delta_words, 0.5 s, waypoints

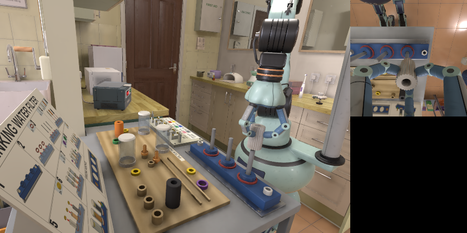R 234 202 493, 0 100 1, -2 1 -100, 32, tips 0 -28 133, 18 12 132, -19 12 131. Base. Camera 382, 2 31 95, 100 -6 0

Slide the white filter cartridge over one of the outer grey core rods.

R right 1 down 9 away 5 tipleft 1 close 15t500507497i493496496m507495496 B500500500
